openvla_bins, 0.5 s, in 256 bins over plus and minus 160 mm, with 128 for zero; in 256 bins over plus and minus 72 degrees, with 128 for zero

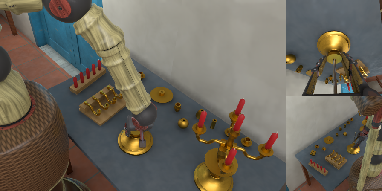R -30 145 1111, -12 31 94, -98 8 -15, 54. Base. Camera 1700, 4 -72 -70

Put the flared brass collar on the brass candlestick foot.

128 130 130 128 128 128 140 128 128 128
